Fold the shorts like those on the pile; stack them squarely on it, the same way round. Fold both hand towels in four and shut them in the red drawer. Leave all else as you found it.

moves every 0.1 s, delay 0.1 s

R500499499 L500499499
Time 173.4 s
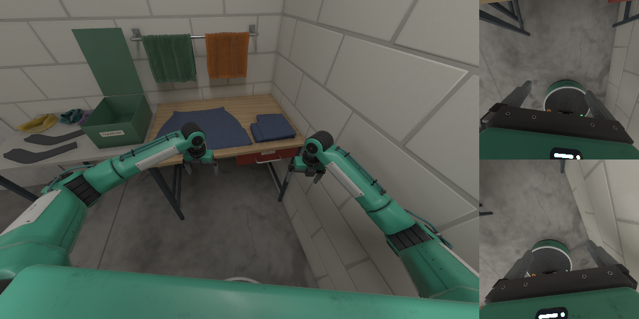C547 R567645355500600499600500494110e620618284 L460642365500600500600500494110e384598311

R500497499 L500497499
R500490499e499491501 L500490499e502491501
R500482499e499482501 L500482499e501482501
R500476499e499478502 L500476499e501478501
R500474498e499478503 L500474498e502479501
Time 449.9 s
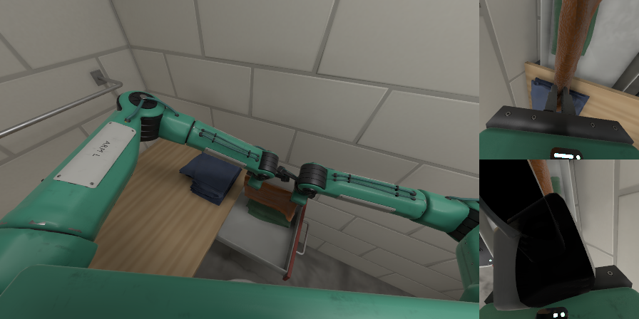C547 R558648337511594533543466583008e638593285 L517648357491591541458534416009e439555338

R505519500511500495500 L505520500511500495500
R505521500511500495500 L505522500511501494500
R504523500511500494500 L504523500511501494500e506519499
R503524500511500494500 L503524500511500494500e508521498
R503524500511500494500 L503524500511500495500
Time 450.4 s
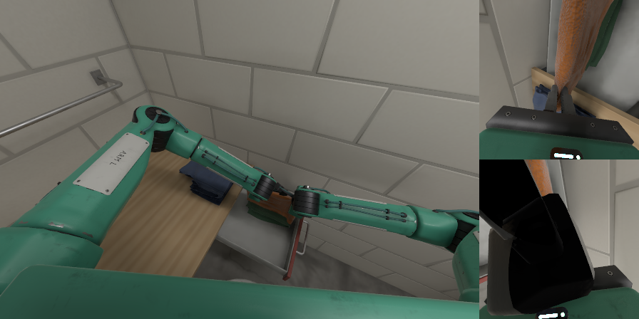C547 R560660337519585549539447575008e638598282 L520660358499582557461553424009e442563338

R502522501510500495500 L502522500510500496500
R501520501508500496500 L501520500508500496500
R500514500506499497500 L500515500506500496500
R500509499504500498500 L499509500505500497500
R500504500502500499500 L499504500
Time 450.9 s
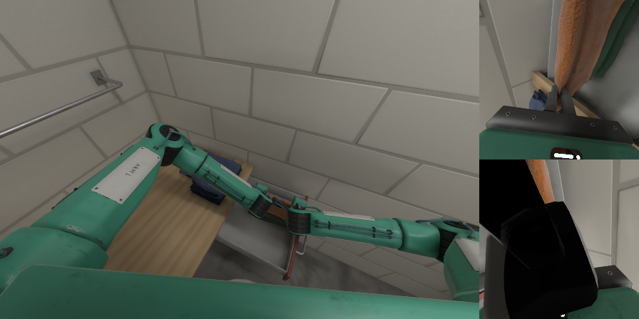C547 R562671338524575562534434567008e635606279 L521671358505572569466566433009e445575336

hold
hold
R499498499
hold
hold
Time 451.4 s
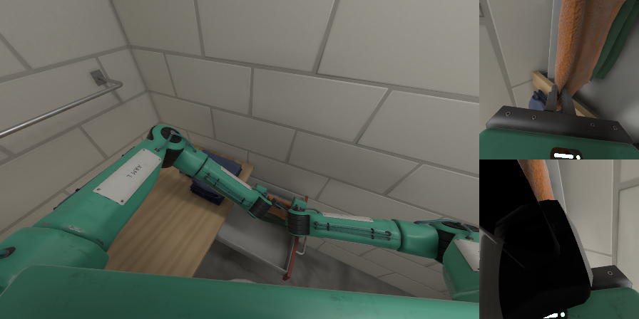C547 R562672338525575562534433566008e634606279 L521672358505572570466567434009e445577336

R498498499 L498498499
hold
hold
L499499500
hold
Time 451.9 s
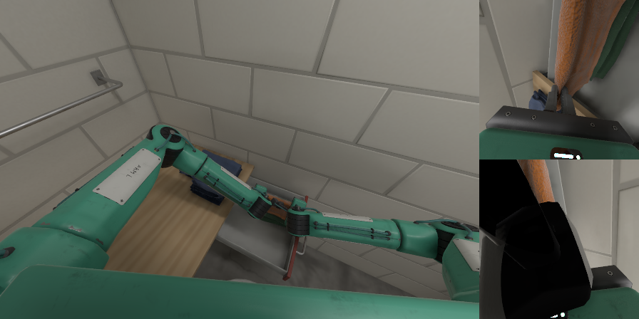C547 R561672338525575562534433566008e634606279 L521672358505572570466567434009e445577336

hold
hold
hold
hold
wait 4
R499502499501500499500 L499502498501500500500
